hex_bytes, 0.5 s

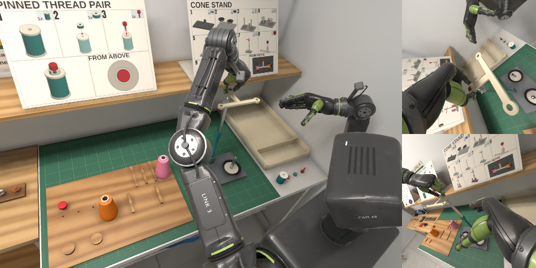R 396 499 657, -83 42 -38, -42 0 91, 96, tips 15 -12 123, 21 106 124, 4 106 125, -13 107 122, -28 104 102. L 166 461 692, -13 97 23, -90 -2 -44, 8, tips 15 -29 124, 16 -60 125, 7 -45 62, -10 -42 56, -22 -41 51. Base. Camera 1681, 10 70 71, 99 -14 0

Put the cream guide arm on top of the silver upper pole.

8038028058008008000008008008008008008008008008008008008008008008007F67ED81D800800800FFF800800800800800800800800800800800800800800800800800800
